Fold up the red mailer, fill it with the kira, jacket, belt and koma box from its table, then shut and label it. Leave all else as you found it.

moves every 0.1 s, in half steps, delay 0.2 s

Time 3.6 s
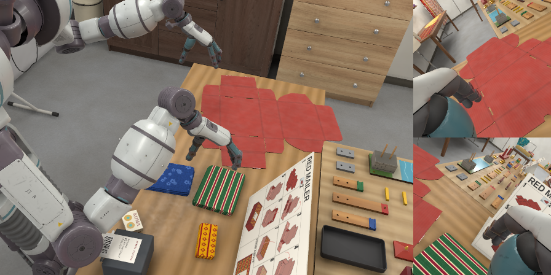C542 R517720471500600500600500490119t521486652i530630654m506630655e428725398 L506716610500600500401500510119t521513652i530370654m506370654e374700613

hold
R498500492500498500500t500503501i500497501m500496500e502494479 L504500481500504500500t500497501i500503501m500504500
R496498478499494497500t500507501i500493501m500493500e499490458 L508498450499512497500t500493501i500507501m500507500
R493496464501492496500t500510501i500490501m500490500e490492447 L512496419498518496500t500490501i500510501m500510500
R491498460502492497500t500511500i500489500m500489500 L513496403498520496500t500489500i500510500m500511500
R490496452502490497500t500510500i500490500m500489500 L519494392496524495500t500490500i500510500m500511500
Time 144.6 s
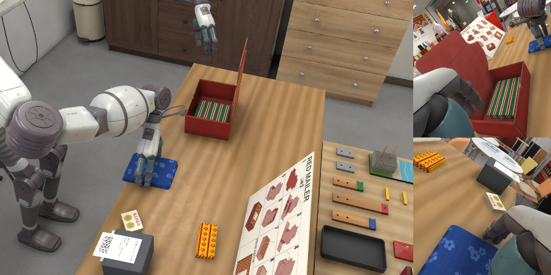C542 R466755491500600499475499403119t522484650i530629654m506633653e400670439 L510709631507598484461517590085t522495653i530390655m506390654e399659714

R499502502500502500500
hold
hold
R500494500
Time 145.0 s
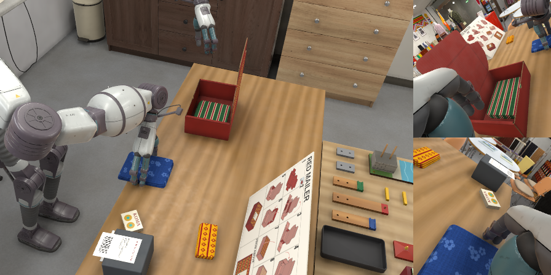C542 R463755492499600498474498403119t522484650i530630653m506633653e399671439 L510709631507598484461517590085t522495653i530390655m506390654e400659715

R500482500t500501500
R501456498t500499500i500501500
R501438498t500499499m500501499e506464485
R500436500t500497499i501506498m500503499e511452484
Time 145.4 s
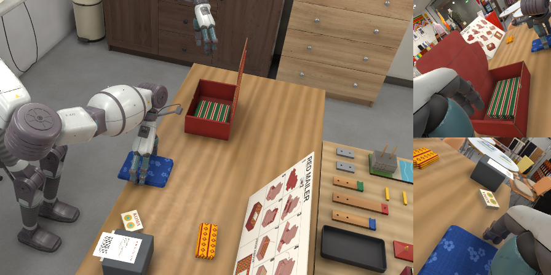C542 R463754492499600498474498403119t522484650i530629654m506633653e399671439 L510709631507598484461517590085t522495653i530390655m506390654e400659715

R498452499t500495498i500511495m500504498e513454487
R498476499t500496498i500510495
R501490498t500498499i500508496m500502499
hold
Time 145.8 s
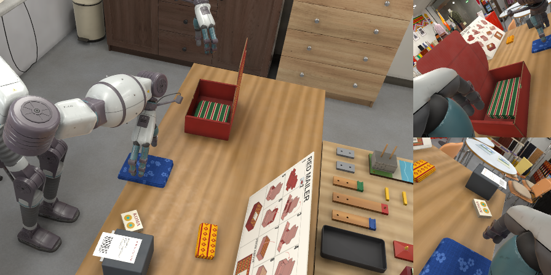C542 R463742492500600499474499403119t522481649i530632653m506635652e401663436 L510709631507598484461517590085t522495653i530390655m506390654e399659715

hold
hold
Rt500501501i500504498
Rt500503502i500499500m500498501
Rt500505503i500496501m500496502
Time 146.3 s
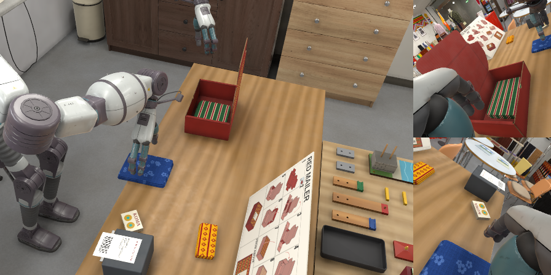C542 R463741492500600499474499404119t522479648i530635651m506637651e402662435 L510709631507598484461517590085t522495653i530390655m506390654e400659715

Rt500506503i500496501m500494503
Rt500505503m500495503
hold
hold
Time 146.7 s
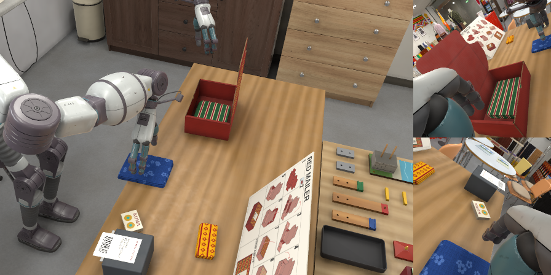C542 R463741492499600499474499404119t522484651i529626655m506632653e402662435 L510709631507598484461517590085t522495653i530390655m506390654e400659715

hold
R493500503498488499500t500501500i500502499m500498500
R487500505495474497500t500504501i500499499m500495500
R480498508493466495500t500508501i501496499m500492500
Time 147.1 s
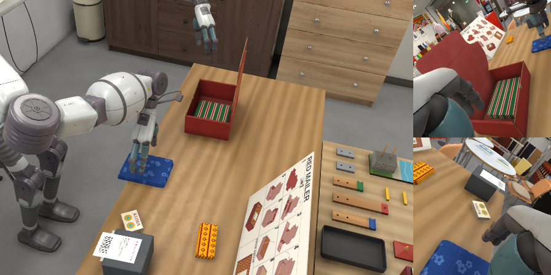C542 R463741492500600499474498403119t522487652i529624655m506630655e402662435 L510709631507598484461517590085t522495653i530390655m506390654e400659715

R478498507493464495500t500510501i501495499m500490500e494478484
R477498506493460495500t500511500m500489500e494474481
R475496507492456494500t499511500i500495499m500489500e490472479
R473498508492454494500t499511500i500493500m500489500e489476480
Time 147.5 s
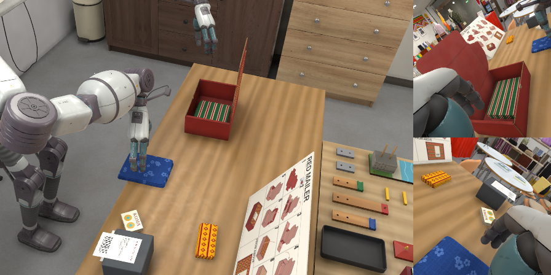C542 R459741493503600494498494400102t522496653i530617655m506621654e400659433 L510709631507598484461517590085t522495653i530390655m506390654e400659715

R473496508492456494500t500506500i500490500m500489500e488474479
R471500507492456494500t500505500i500491500m500495500e488476479
R473498508492454494500t500504500i500497500m500496500
R474498506492454494500t500500501i500501500m500499500
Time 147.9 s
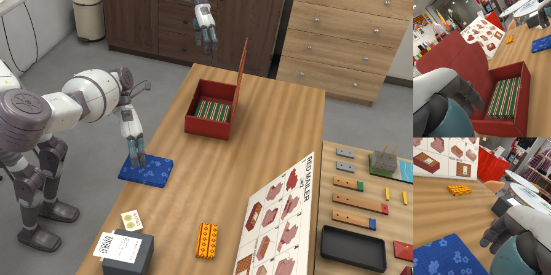C542 R454740495510599490529488405080t521507653i530608655m506607655e398654429 L510709631507598484461517590085t522495653i530390655m506390654e400659714

R474498506492456494500t500503500i500499500m500498500e484474477
R474498506492456494500t500501500i500499500e486470478
R474498506492456494500t500499500i500501500e483470476
R474496506492456494500t500503500i500498500m500498500e478472475
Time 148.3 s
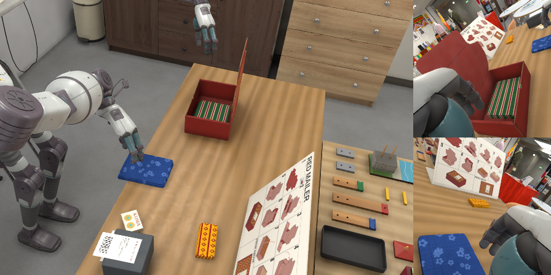C542 R449740496518598488557480420075t521510654i530606655m506605655e395649424 L510709631507598484461517590085t522495653i530390655m506390654e400659714

R474498506492454494500t500499500i500501500m499500500
R472500505492454494500t500504500i500498500m500499500e452496464
R472502505491456492500t500503500i500498500e433520456
R471510504489458488500e420542457
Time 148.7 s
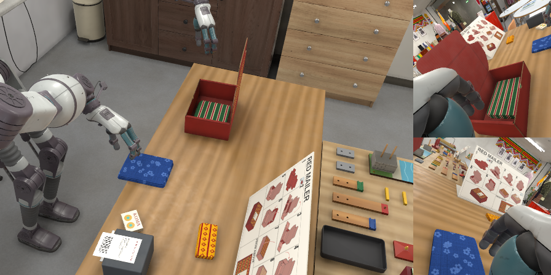C542 R444739497525596489579473444073t521511654i530605655m506604655e392643419 L510709631507598484461517590085t522495653i530390655m506390654e400659715

R468522505489462480500t500499500i500499500m500501500e416558464
R467538506488470472500e415582478
R466552508486478464500e420602493
R468560507488488458500e434608511
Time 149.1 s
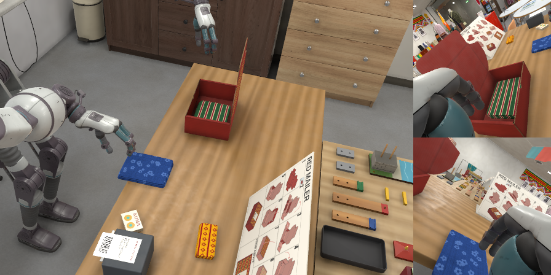C542 R438741499538592489587461471070t521513654i530604655m506604655e378649411 L510709631507598484461518590085t522495653i530390655m506390654e399659715

R474562506491494457500e448606523
R479554505493498464500e456590526
R485544504496500473500e470568523
R493522500499502484500
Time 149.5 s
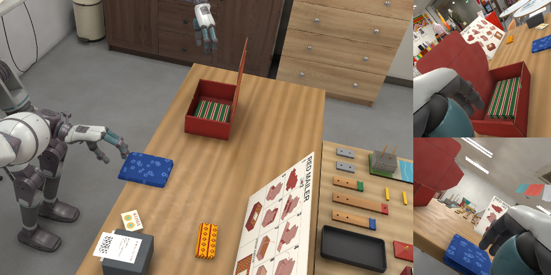C542 R434752500562577486575437483072t521512654i530604655m506604655e365669412 L510709631507598484461517590085t522495653i530390655m506390654e399659715

R497512501499500494500
hold
hold
R515502496m500499500
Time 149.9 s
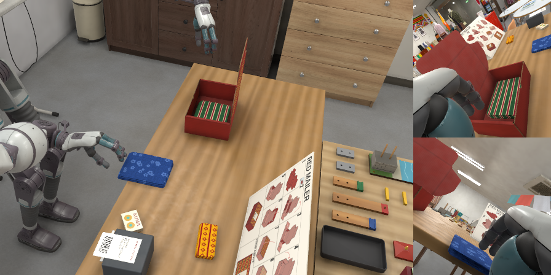C542 R432756500569571485569429484072t521512654i530604655m506604655e361678415 L510709631507598484461517590085t522495653i530390655m506390654e399659714

R529502493t500504500i500496500m500495500
R541504489
R544506489i500496500m500495500e519492504
R544504489t500504500i500495500m500495500e522492503
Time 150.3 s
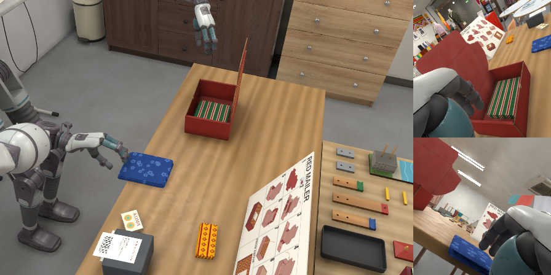C542 R436756499569571485569429484068t521513654i530602655m506602655e361678415 L510709631507598484461517590085t522495653i530390655m506390654e399659714

R542502492i500495500m500495500e518492502
R532498493t500504500i500495500m500495500e511494502
R522494493t500504500i500494500m500495500
R509494497t500504500i500494500m500495500
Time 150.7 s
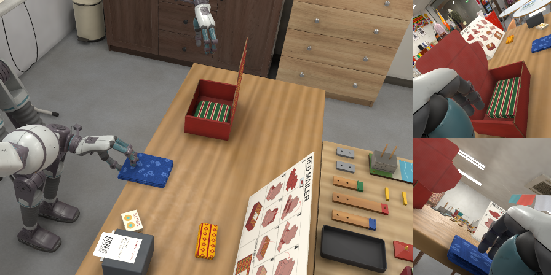C542 R445757497569571485569430484058t521517654i530596655m506596655e365677416 L510709631507598484461517590085t522495653i530390655m506390654e400659715

Rt500504500i500494500m500495500
R500494500t500505500i500493500m500495500
Rt500505500i500494500m500495500
R500494500t500505500i500493500m500495500
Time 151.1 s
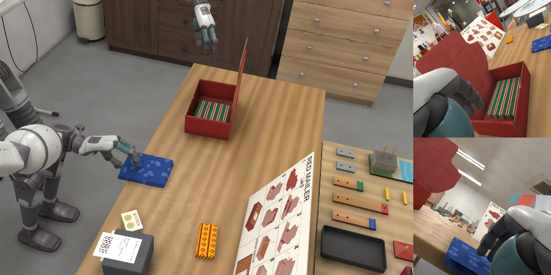C542 R447756497569571485569430484047t521522654i530589655m506590655e366675416 L510709631507598484461517590085t522495653i530390655m506390654e400659715

Rt500505500i500493500m500495500
R500496500t500506500i500493500m500495500
R500496500t500506500i500493500m500495500
Rt500506500i500493500m500495500
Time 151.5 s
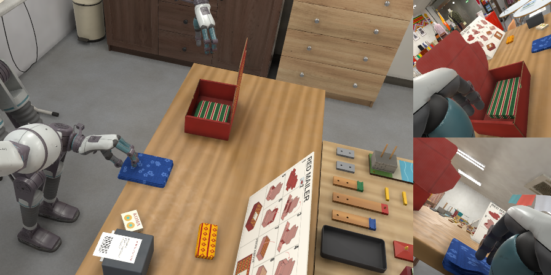C542 R447755497569571485569430484034t522527654i530580655m506583655e365675415 L510709631507598484461517590085t522495653i530390655m506390654e400659715

Rt500506500i500493500m500495500
Rt500506500i500493500m500495500
Rt500502499i500498499m500495500
Rm500495500
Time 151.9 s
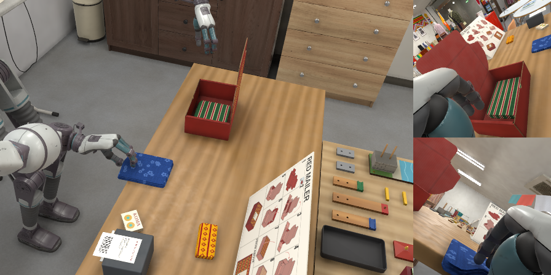C542 R447755497569571485569430484020t522534654i530573656m506577655e365675415 L510709631507598484461517590085t522495653i530390655m506390654e400659715

Rm500495500
Rt500502500i500497500m500500499
Rt500511498i500492498m500498498
Rt501519495i499487495m500495497
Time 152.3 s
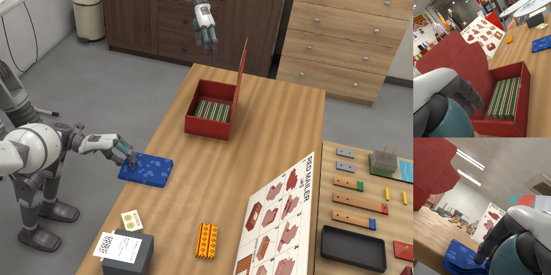C542 R447755497569571485569429484018t522534653i530573655m506573655e365675415 L510709631507598484461517590085t522495653i530390655m506390654e400659715

Rt502524493i499483493m500492497
Rt502520494
Ri500482493m501491496
hold
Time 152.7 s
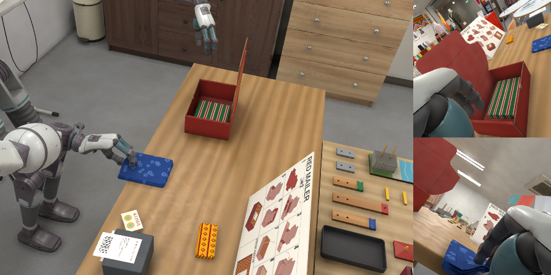C542 R447754497569571485569429484011t521541652i529572655m506573654e365675415 L510709631507598484461517590085t522495653i530390655m506390654e400659715

R500500500501500503500
R506488499502500511500
R511470498505500521500e502460479
R521446495507500529500e503434471
R528428490507500536500t502518494m500494498e505416467
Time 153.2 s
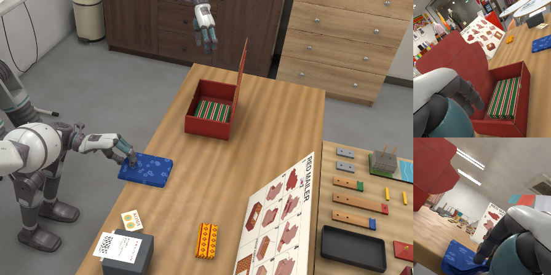C542 R447754497567572485570431484010t522541652i531571655m506572654e365674415 L510710631507598484461517590085t522495653i530390655m506390654e400659715

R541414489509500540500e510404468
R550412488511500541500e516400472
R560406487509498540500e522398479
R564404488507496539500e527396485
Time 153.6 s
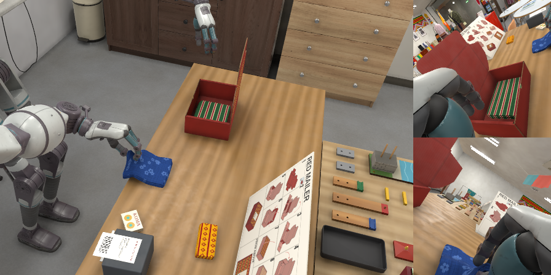C542 R452741495549586489584450480007t521541652i531568654m506571654e367659409 L510709631507598484461517590085t522495653i530390655m506390654e399659714

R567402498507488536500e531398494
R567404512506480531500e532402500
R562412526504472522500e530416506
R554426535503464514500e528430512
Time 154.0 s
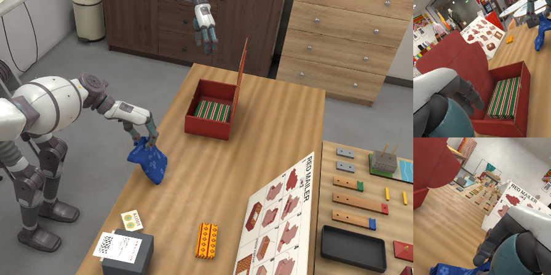C542 R464723494525597495595475481007t521541652i531569654m506571654e372638406 L510710631507598484461517590085t522495653i530390655m506390654e400659715

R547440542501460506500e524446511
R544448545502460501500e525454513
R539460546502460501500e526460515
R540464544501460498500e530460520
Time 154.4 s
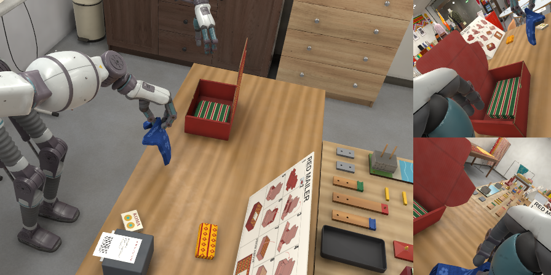C542 R475706501515599501599485504007t521541652i531569654m506571654e378623408 L510709631507598484461517590085t522495653i530390655m506390654e400659714

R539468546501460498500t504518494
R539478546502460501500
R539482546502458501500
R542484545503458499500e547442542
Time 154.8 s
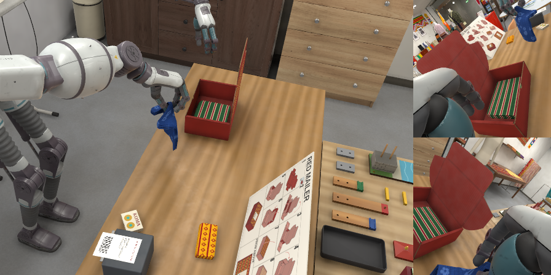C542 R483698511514599505594485532007t521541652i531569654m506571654e384614412 L510709631507598484461517590085t522495653i530390655m506390654e400659714

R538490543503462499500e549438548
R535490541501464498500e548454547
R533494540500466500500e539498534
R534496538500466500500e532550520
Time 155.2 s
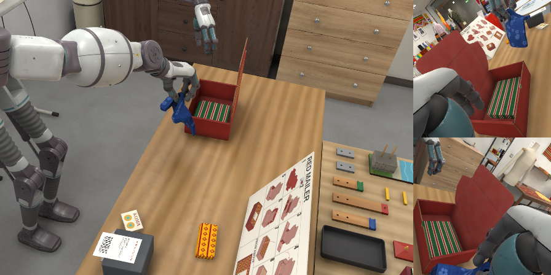C542 R492695520512599510581484557007t522541652i531569654m506570654e394603420 L510709631507598484461517590085t522495653i530390655m506390654e400659714

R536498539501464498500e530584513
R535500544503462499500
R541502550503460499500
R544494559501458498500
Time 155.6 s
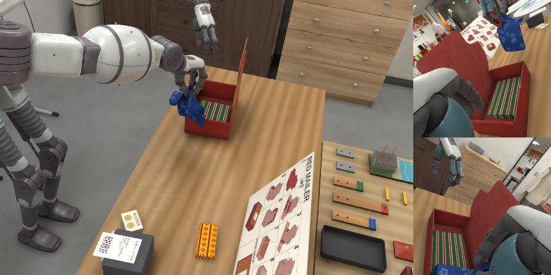C542 R499694529510599513565484575007t522541652i531569654m506570654e401609426 L510709632507598484461517590085t522495653i530390655m506390654e400659714

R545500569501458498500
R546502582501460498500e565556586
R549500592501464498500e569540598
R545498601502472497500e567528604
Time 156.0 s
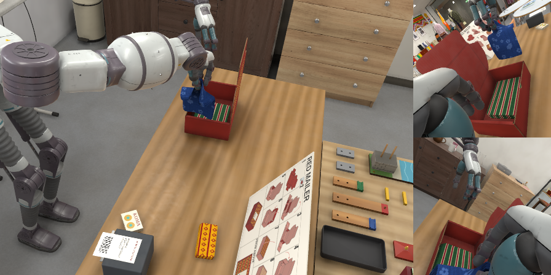C542 R507694540506598516541483590007t522541652i531569654m506570654e411626436 L510709631507599484461517590085t522495653i530390655m506390654e400659715

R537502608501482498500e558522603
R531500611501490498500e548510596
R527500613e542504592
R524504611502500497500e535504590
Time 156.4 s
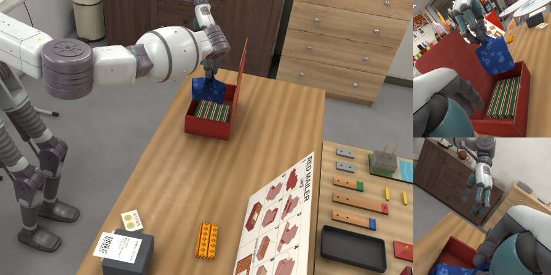C542 R516694560503598519521481596007t522541652i531569654m506570654e424633456 L510710631507599484461517590085t522495653i530390655m506390654e400659715

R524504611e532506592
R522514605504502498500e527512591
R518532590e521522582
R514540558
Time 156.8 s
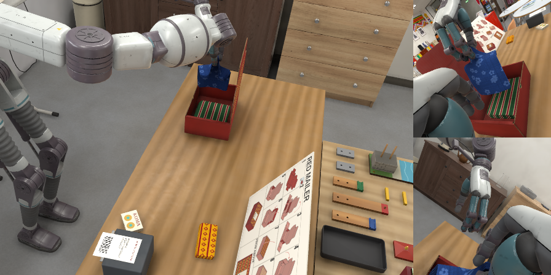C542 R521694583504598520519480596007t522541652i531569654m506570654e432634476 L510709631507598484461517590085t522495653i530390655m506390654e400659714

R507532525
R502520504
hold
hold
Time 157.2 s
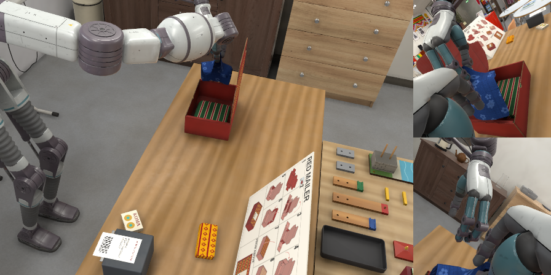C542 R524701597503598521520479596007t522541652i531569654m506570654e435639489 L510710632507598484461517590085t522495653i530390655m506390654e400659714

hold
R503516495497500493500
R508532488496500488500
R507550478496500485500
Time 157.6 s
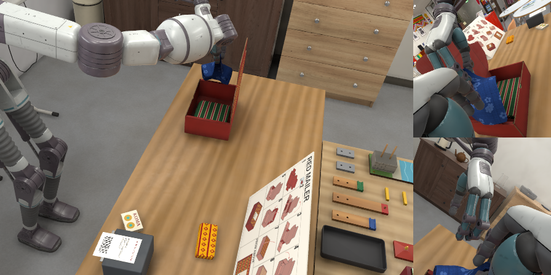C542 R524702597504598521520478596007t522541652i531569654m506570654e435639489 L510709631507598484461517590085t522495653i530390655m506390654e400659714

R506558473496500485500e492522480
R502562470e491524482
R495562468497500498500e491528484
R493560461496500499500e489530480
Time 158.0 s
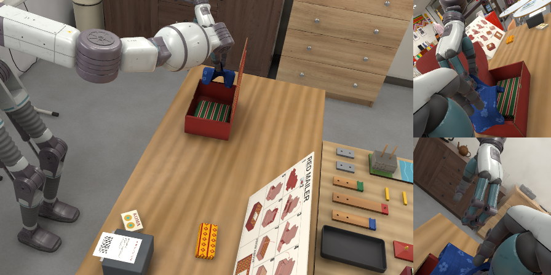C542 R526710593513597518518480596007t522541652i531569654m506570654e434643486 L510709631507598484461517590085t522495653i530390655m506390654e399659714

R492556456496500499500e490526476
R490552452496500502500e488522475
R488552450496500502500e488522475
R491548450494500501500
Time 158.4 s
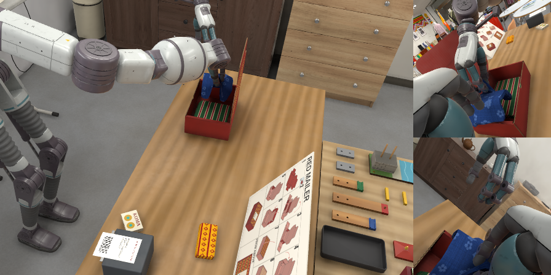C542 R525723585515598516518482597007t522541652i531569654m506570654e431649482 L510709632507598484461517590085t522495653i530390655m506390654e399659715

R491544453493500500500
R490552452491502503500
R493546454491502503500
R493540457491500503500
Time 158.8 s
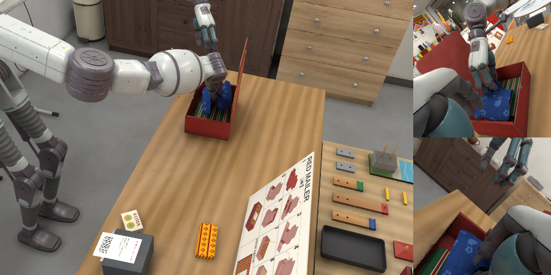C542 R523732575514598512518485597007t523541652i531568654m506571654e429653477 L510709631507598484461517590085t522495653i530390655m506390654e399659714

R493536461492500502500e496500488
R494532467492502502500
R494524474493502503500
R497516483
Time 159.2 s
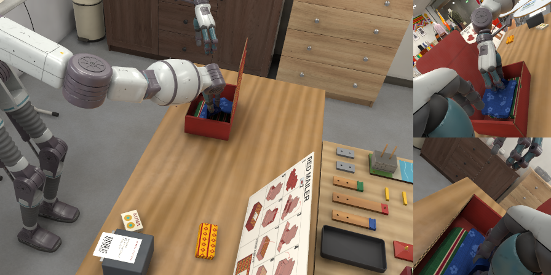C542 R521741566512599506518492598007t523541652i531568654m506570654e427655474 L510709631507598484461517590085t522495653i530390655m506390654e400659715

Ri499487495m500494497
R501512496497500501500
hold
hold
